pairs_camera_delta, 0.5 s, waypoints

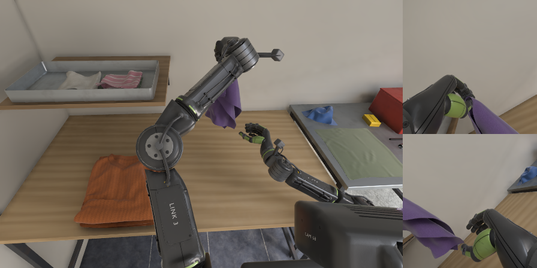R 182 -16 890, -79 -35 50, 60 -59 54, 35, tips 15 22 124, 21 72 125, 4 72 125, -13 72 122, -27 74 109. L 98 -243 733, -5 24 97, 5 97 -24, 0, tips 15 -49 120, 20 -57 125, 4 -55 124, -13 -52 122, -28 -54 110. Base. Camera 777, 1 -76 -65

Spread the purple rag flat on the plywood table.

R: position x=-9 y=-13 z=-12 rotation rx=+3.4 ry=+2.5 rz=+2.9 grip=+1 thumb thumb_x=+0 thumb_y=+0 thumb_z=+0 index index_x=+0 index_y=-1 index_z=+0 middle middle_x=+0 middle_y=-1 middle_z=+0 ring ring_x=+0 ring_y=-2 ring_z=+0 little little_x=+0 little_y=+0 little_z=+0 | L: position x=-1 y=-11 z=-10 rotation rx=+0.1 ry=-0.1 rz=+0.0 thumb thumb_x=+4 thumb_y=-17 thumb_z=-9 index index_x=-1 index_y=+17 index_z=-7 middle middle_x=+0 middle_y=+4 middle_z=-2 ring ring_x=+0 ring_y=-1 ring_z=+0 little little_x=+0 little_y=+0 little_z=+0 | base forward=+0 left=+0 turn_left=+0.0
